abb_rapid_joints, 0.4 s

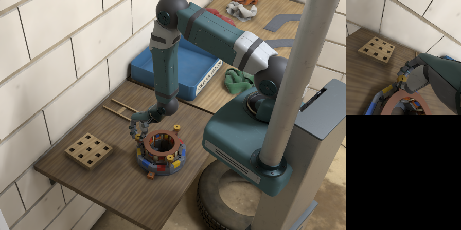R joints -11 70 116 -41 20, 494 111 102, -4 20 -98, 99 -9 -6, 15, tips 11 32 123, 24 58 125, 5 66 125. Torso joints 920. Base. Camera -300 812 1214, 48 -55 -68, -72 -69 5
MoveAbsJ [-10.9,69.8,115.9,-41.0,20.0], vmax, fine, tool0;
g_MoveTo 14.8;
Set_thumb [10.5,32.1,122.9];
Set_index [24.2,58.1,125.0];
Set_middle [5.3,65.7,125.2];
Set_torso [920.5];
Set_base [0.0,0.0,0.0];

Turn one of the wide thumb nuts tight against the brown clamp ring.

MoveAbsJ [-3.9,65.1,124.9,-45.6,12.8], vmax, fine, tool0;
g_MoveTo 24.4;
Set_thumb [10.9,24.9,122.8];
Set_index [25.3,66.1,124.7];
Set_middle [5.4,72.4,125.3];
Set_base [0.1,0.0,-0.1];
